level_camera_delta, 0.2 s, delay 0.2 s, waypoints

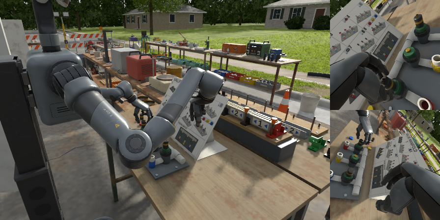R 133 388 798, -1 100 0, -12 0 99, 37, tips 16 20 123, 26 74 124, 6 74 125, -13 40 66. L -130 527 1078, 0 100 0, -100 0 6, 37, tips 17 -20 124, 26 -74 125, 6 -74 124, -13 -41 67. Base. Camera 665, 0 39 92, 100 0 0

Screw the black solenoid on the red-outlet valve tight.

R500500500500500500501t499500500i500500501m500500500r500500500 L505500499501398500501t500500500i500499500m500500500r500500500 B500500500
